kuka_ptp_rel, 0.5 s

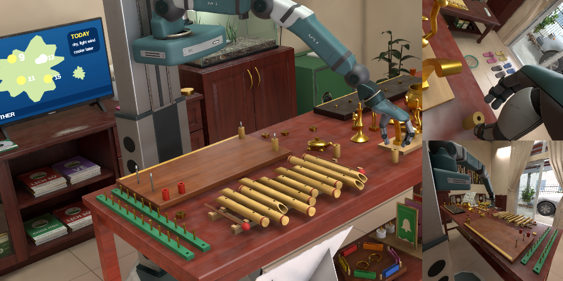R joints -13 84 50 9 0, 771 176 848, 0 0 -100, 98 22 -1, 34, tips 15 22 124, 24 71 126, 7 72 125. Torso joints 801. Base. Camera 1455 -1447 1551, -62 70 -36, 77 63 -10

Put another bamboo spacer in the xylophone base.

PTP_REL {A1 0.02, A2 1.75, A3 -1.21, A4 -0.95, A5 0.12}
GRIP(34.5)
